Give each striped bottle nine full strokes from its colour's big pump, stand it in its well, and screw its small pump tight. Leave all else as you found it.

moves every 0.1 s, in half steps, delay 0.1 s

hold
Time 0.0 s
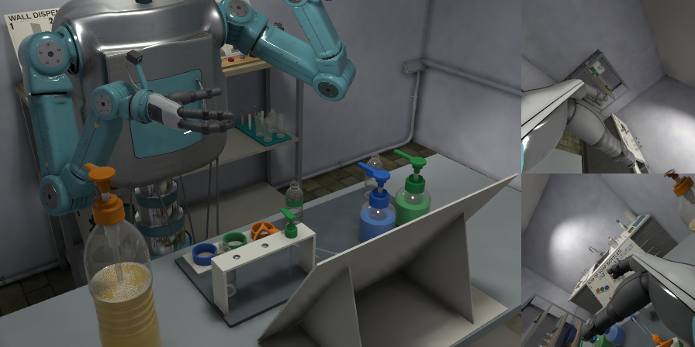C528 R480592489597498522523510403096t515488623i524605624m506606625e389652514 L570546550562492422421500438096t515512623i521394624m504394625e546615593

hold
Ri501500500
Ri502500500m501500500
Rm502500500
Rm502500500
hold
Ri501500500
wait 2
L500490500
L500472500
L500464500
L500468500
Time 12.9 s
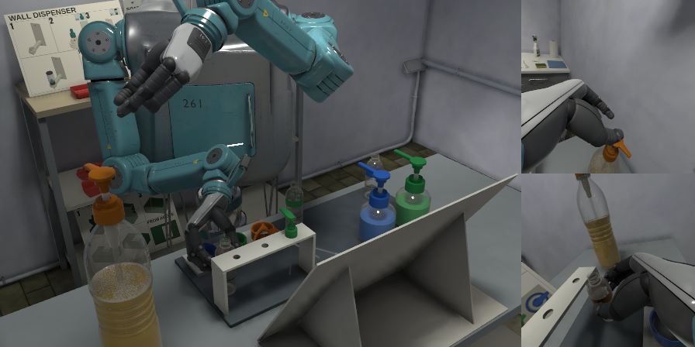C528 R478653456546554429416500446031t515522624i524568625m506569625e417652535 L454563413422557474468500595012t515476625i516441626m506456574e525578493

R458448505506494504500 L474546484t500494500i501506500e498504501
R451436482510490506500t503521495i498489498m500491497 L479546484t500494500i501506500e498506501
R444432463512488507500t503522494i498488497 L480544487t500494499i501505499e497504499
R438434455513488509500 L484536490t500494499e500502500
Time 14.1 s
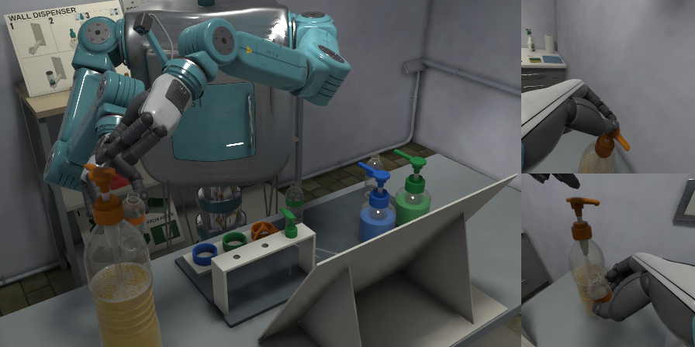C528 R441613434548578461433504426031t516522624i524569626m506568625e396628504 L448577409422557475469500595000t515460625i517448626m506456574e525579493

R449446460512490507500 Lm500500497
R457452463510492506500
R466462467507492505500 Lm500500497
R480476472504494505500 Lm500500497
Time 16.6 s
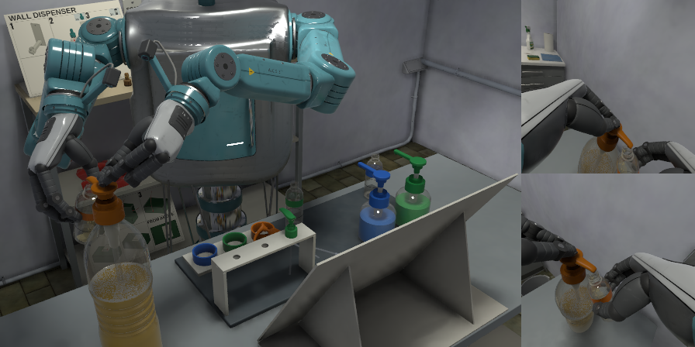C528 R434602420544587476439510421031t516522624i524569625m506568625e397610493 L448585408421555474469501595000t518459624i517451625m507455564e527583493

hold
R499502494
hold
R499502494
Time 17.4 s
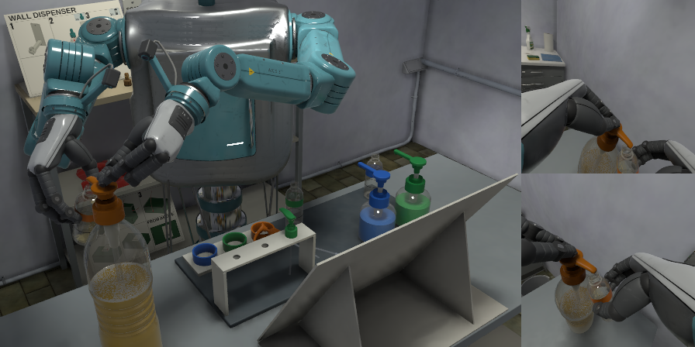C528 R434602419544587476439510421031t515523624i524569626m506568625e397610493 L448585408421555474469502595000t518459624i517451625m506455563e527583493

hold
hold
hold
hold
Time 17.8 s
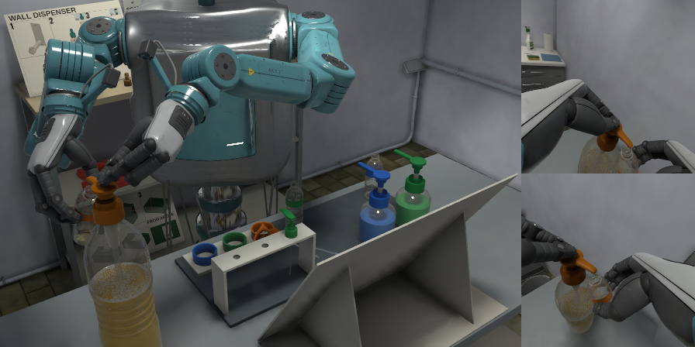C528 R434602419544587476439510421031t515523624i525568626m506569625e397610493 L448585408421555474469502595000t518459624i517451625m506455563e527583493

hold
hold
L498504496
L496482497
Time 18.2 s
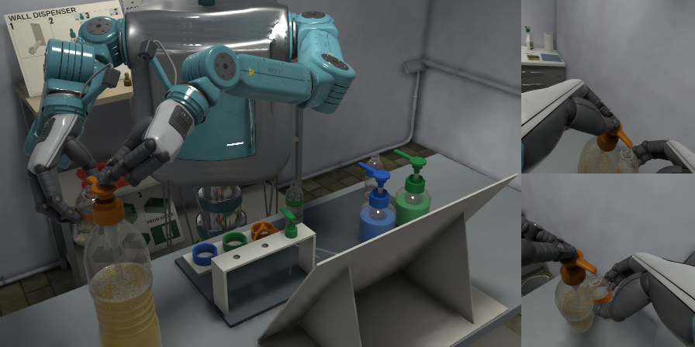C528 R434602419544587476439510421031t515523624i525568626m506569625e397610493 L448585408421556474469501595000t518459624i517451625m506455563e527582493

L497470499
R501500497 L497476499
L497506499i505525487
L499532498
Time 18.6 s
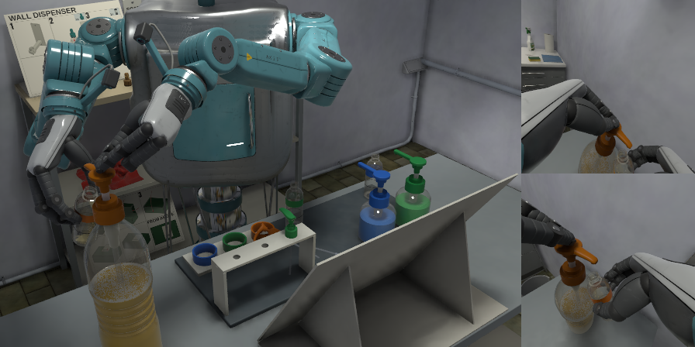C528 R434603418544587476439510421031t515523624i525568626m506569625e397610492 L447579408422557475469500595000t517458624i517450625m506455563e525579493

L503550496
L502558495
R498504496 L502550495e506518499
L500536496
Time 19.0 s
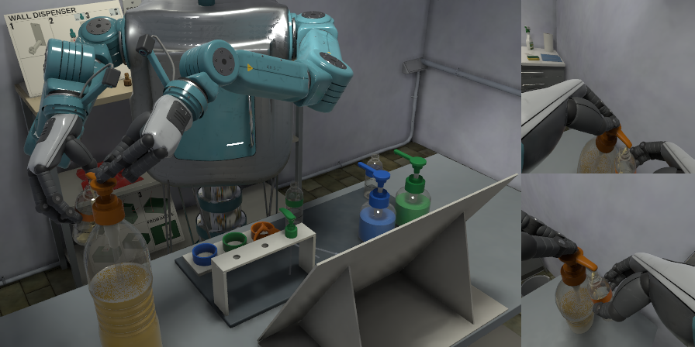C528 R434602419544587476439510421031t515523624i525568626m506569625e397610493 L447585408421556474469501595000t518458624i517450625m506455563e527583493

L500510496
L499486498
L499470498
L500472500
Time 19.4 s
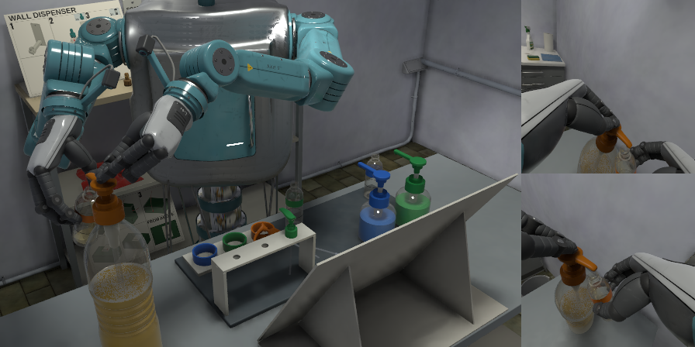C528 R434603419544587476439510421031t515523624i525568626m506569625e397610493 L447581408422556474469501595000t518458624i517450625m506455563e526580493

Rt503524493m499489496 L500502500
L499530498t501475488
L503550496
L502558495
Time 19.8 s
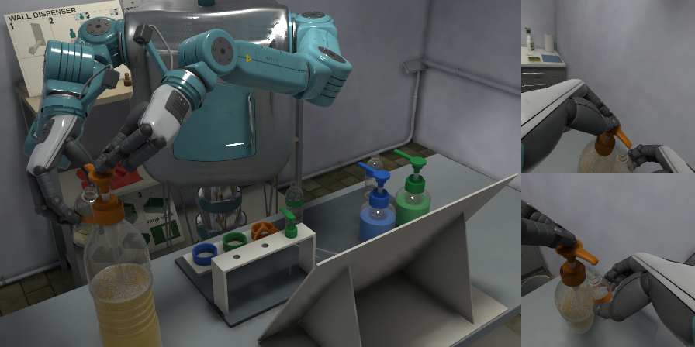C528 R434602419544587476439510421031t515523624i525569626m506568625e397610493 L447582409422556474469501595000t518458624i517450625m506455563e526582493

L500550496
L500536496t500474488
L500510496
L498486496e493476499
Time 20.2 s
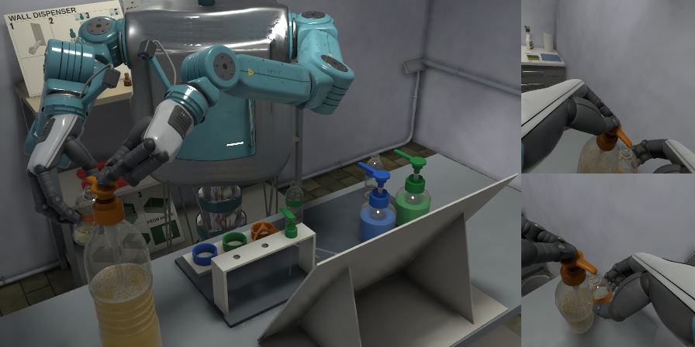C528 R434602419544587476439510421031t515523624i525569626m506568625e397610493 L447585409421556474469501595000t518458624i517450625m506455563e527583493

L499470498
L499472498t500475488
L499502498
L499530498
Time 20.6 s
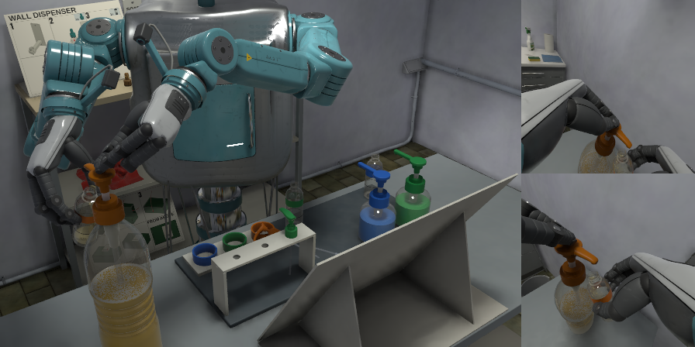C528 R434603418544587476439510421031t515523624i525569626m506568625e397610492 L447579408422557475469500595000t517458624i517450625m506455563e525579493

L501548497t501475488
L500558496
L500550496
L500536496
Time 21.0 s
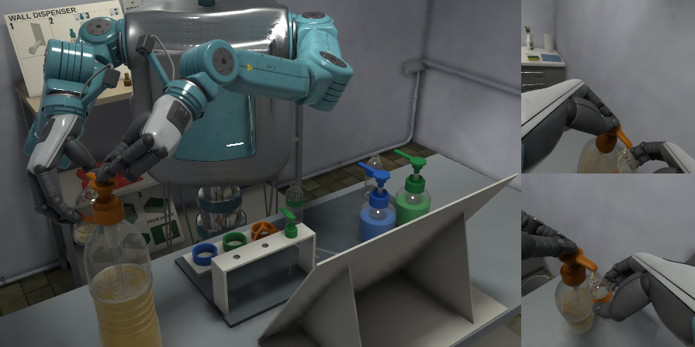C528 R434602419544587476439510421031t515523624i525569626m506568625e397610492 L447585408421556474469501595000t518458624i517450625m506455563e527583493

L500510496
L499486498
L499470498
L498472501
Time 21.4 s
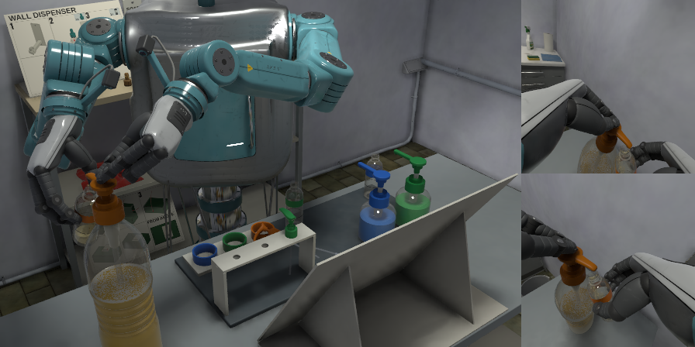C528 R434603419544587476439510421031t515523624i525569626m506568625e397610492 L447582408422556474469501595000t518458624i517450625m506455563e525580493

L500502500e500490500
L501530497
L503548496
L502558495
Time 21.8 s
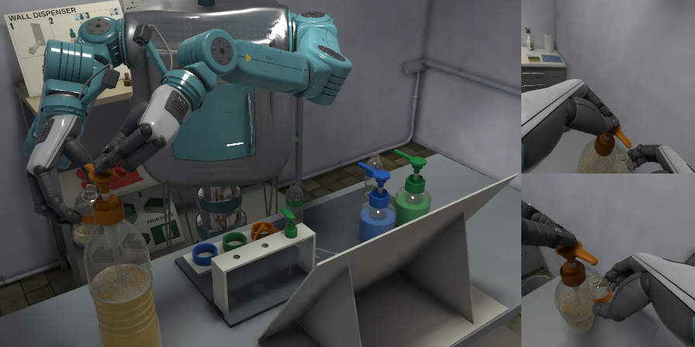C528 R434602419544587476439510421031t515523624i525569626m506568625e397610493 L447582409422556474469501595000t518458624i517450625m506455563e526581493

L502550495
L502540495
hold
hold
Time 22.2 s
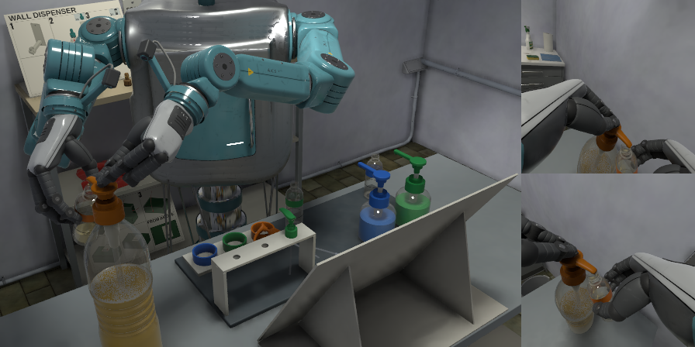C528 R434602419544587476439510421031t515523624i525569626m506568625e397610493 L447585409421555474470502595000t519458624i517450625m506455563e527583493

hold
hold
hold
hold
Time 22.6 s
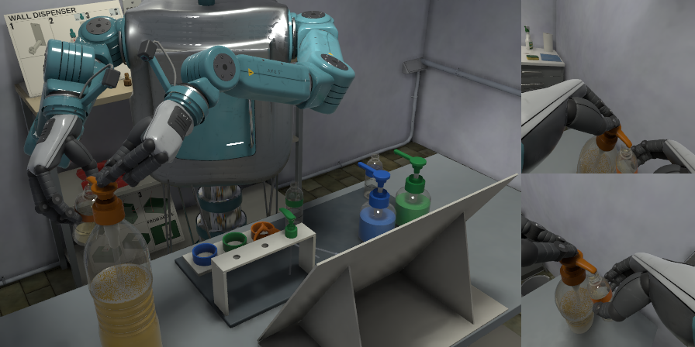C528 R434602419544587476439510421031t515523624i525569626m506568625e397610493 L447585409421555474470502595000t519458624i517450625m506455563e527583493

hold
hold
Ri497486496m500490496
L499530494
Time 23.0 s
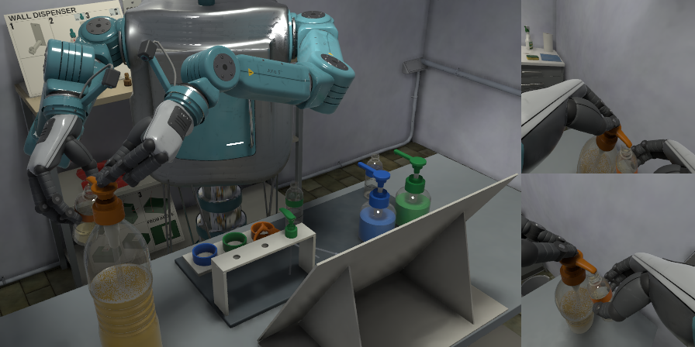C528 R434602419544587476439510421031t515523624i524569626m506568625e397610493 L447585409421555474470502595000t519458624i517450625m506455563e527583493

L500510496
L500486496
L499468498
L500470500
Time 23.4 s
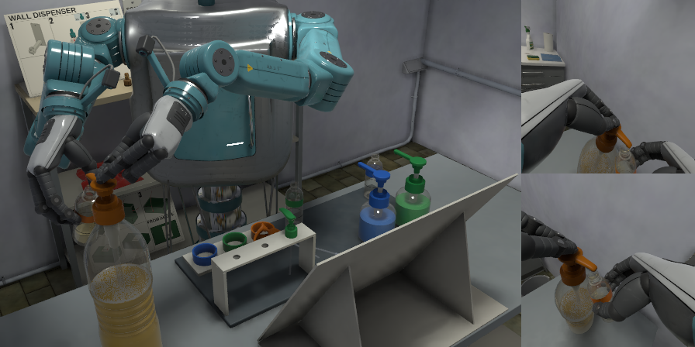C528 R434603419544587476439510421031t516522624i523569626m506568625e397610493 L447581408421556474469501595000t518458624i517450625m506455563e526580493

L499502498
L499532498
L501548497
Rt501524493i499486496 L502558495e508524498
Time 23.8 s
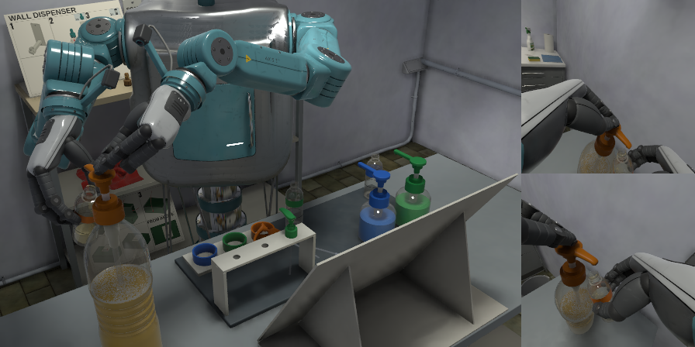C528 R434602419544587476439510421031t516522624i523569626m506568625e397610493 L447582408422556474469501595000t518458624i517449625m506455563e526582493

L502550495
hold
L501510497
L499486498
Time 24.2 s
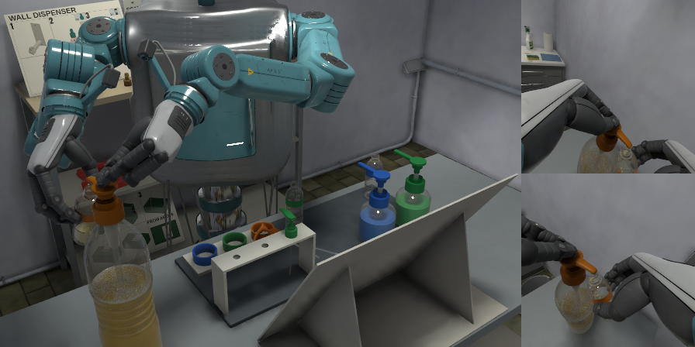C528 R434602419544587476439510421031t515522624i524568625m506568625e397610493 L447585408421556474469501595000t518458624i517450625m506455563e527582493

L499470498
L500470500
L500502500
L499530498
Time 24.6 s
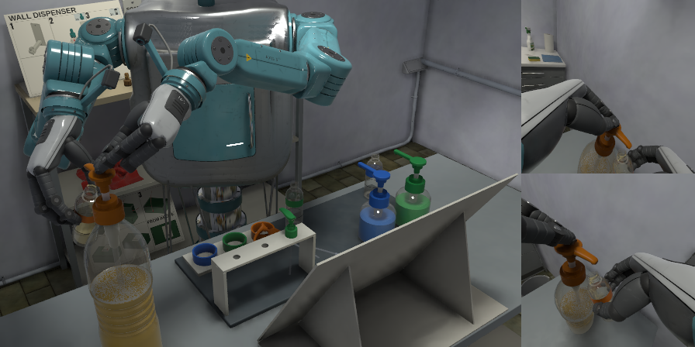C528 R434603418544587476439510421031t515522624i524568625m506568625e397610493 L447579408422557475469500595000t517458624i517449625m506455563e525579493

L501548497t501475488
L500558496
L500550496
L500536496
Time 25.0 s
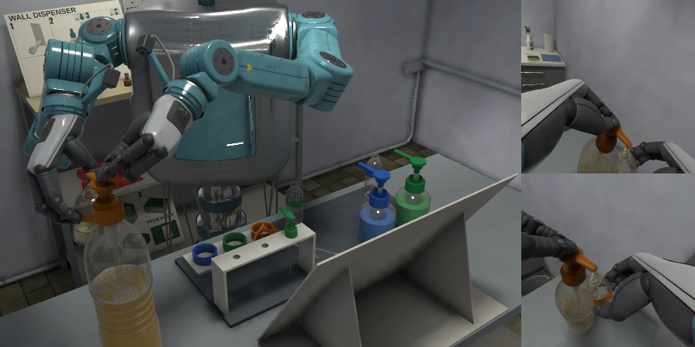C528 R434602419544587476439510421031t515522624i524568625m506568625e397610493 L447585408421556474469501595000t518458624i517450625m506455563e527583493

L500510496
L498486496
L499470498e491468500
L498472501
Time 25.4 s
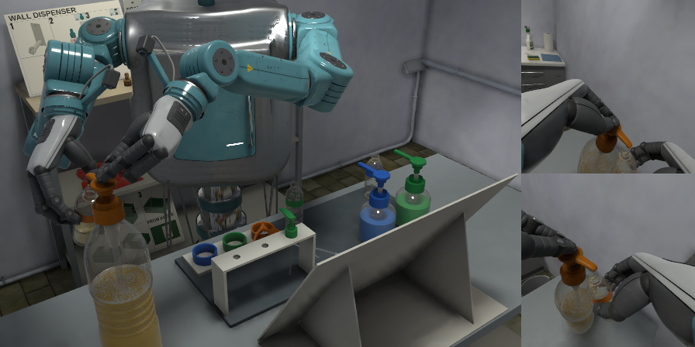C528 R434603419544587476439510421031t515522624i524568625m506568625e397610493 L447582408422556474469501595000t518458624i517450625m506455563e526580493

L499502498
L499530498t500478490i504523489m500500499
L503548496t501476489i505525488
L502558495t501475488i505526487
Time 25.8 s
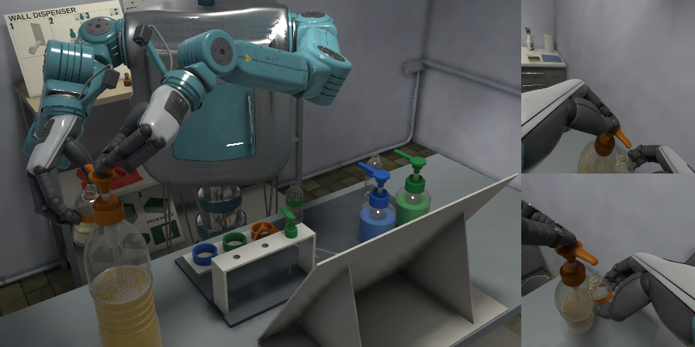C528 R434602419544587476439510421031t515522624i524568625m506568625e397610493 L447582408422556474469501595000t518458624i517449625m506455563e526581493

L502550495
L502536495t500479491i504522490m500500501
L500510496t500478490i504522489
L499486498t499479491i503522490
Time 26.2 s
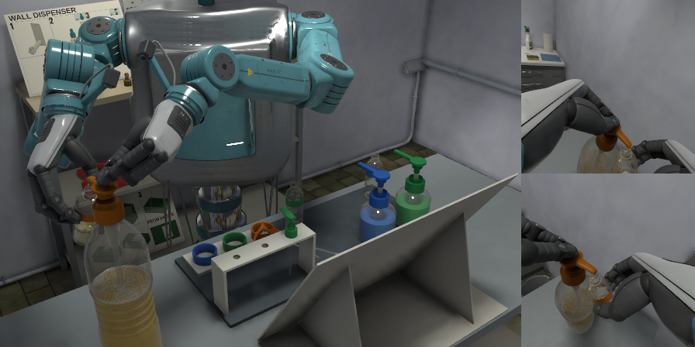C528 R434602419544587476439510421031t515522624i524568625m506568625e397610493 L447585408421556474470501595000t518458624i517450625m506455563e526583493

L499468498t499481492i503519491m500500501
L500472500t500476489i504524488
L499502498t499479491i503521490
L499530498t501474488i504526487e509512500
